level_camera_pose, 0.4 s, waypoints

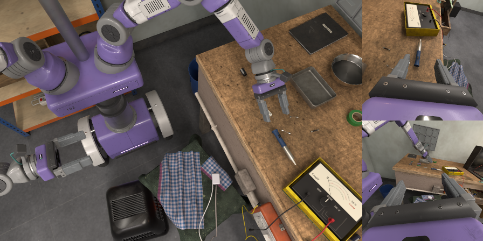R -310 701 222, 90 13 41, 43 -34 -83, 94. L 293 829 374, 30 59 -75, -92 -1 -38, 64. Camera 943, -4 92 40, 100 4 0
R423675305590513541543466417094 L573707344530559425408499462064

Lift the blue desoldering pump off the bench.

R423675305590513542543466417094 L582713332530567432408500460064
